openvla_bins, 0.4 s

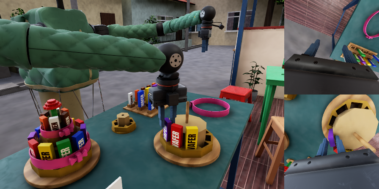R 83 91 575, 4 94 34, 96 -13 25, 26. L 399 -286 1108, 4 94 34, -48 32 -82, 74. Base. Camera 391, -4 -94 -34

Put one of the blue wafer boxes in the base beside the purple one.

127 104 123 128 136 131 61 128 128 128 128 128 128 172 128 128 128
